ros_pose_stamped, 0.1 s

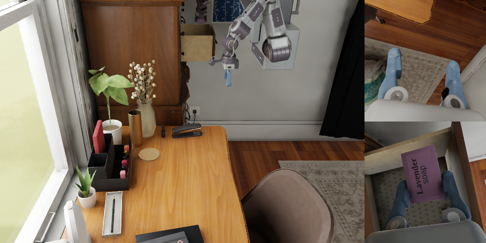R 348 -532 356, -1 -61 -79, -100 2 0, 50. L 281 274 257, 0 0 -100, 0 -100 0, 72. Base. Camera 529 1666 851, -2 -86 -51, -100 3 0
right_pose: {position: {x: 0.3477, y: -0.5322, z: 0.3556}, orientation: {x: 0.663, y: -0.675, z: 0.227, w: 0.231}}
right_gripper: {position: 0.0505}
left_pose: {position: {x: 0.2805, y: 0.2735, z: 0.2573}, orientation: {x: -1.000, y: 0.000, z: 0.000, w: 0.000}}
left_gripper: {position: 0.0720}
base: {forward: 0.0000, left: 0.0000, turn_left: 0.000}

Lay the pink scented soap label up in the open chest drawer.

right_pose: {position: {x: 0.3475, y: -0.5310, z: 0.3552}, orientation: {x: 0.663, y: -0.675, z: 0.227, w: 0.231}}
right_gripper: {position: 0.0465}
left_pose: {position: {x: 0.2804, y: 0.2748, z: 0.2576}, orientation: {x: -1.000, y: 0.000, z: 0.000, w: 0.000}}
base: {forward: -0.0002, left: 0.0004, turn_left: 0.000}
